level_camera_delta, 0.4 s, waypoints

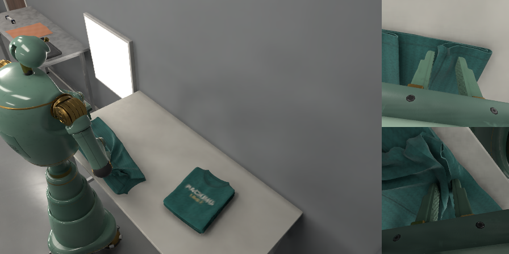R -456 1475 1185, 1 100 0, -98 1 -21, 21. L -645 1445 1584, 11 99 12, 71 -16 69, 33. Base. Camera 1496, 4 68 73, 100 -5 0

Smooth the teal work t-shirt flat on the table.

R497500499500500500489 L500500500500500500500 B500500500
